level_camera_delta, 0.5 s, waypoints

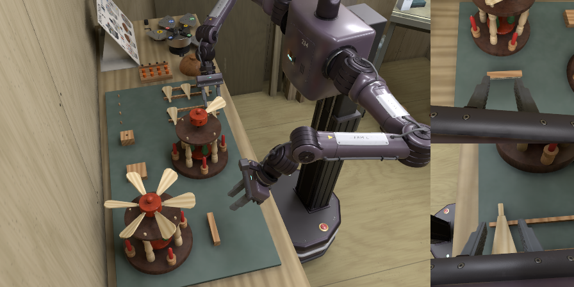R -13 1062 1250, 14 76 -63, -97 0 -22, 48. L 52 931 660, -61 79 -6, -9 0 100, 37. Base. Camera 1127, 0 72 69, 100 0 0

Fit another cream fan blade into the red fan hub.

R500528499500499500500 L500500500 B500500500
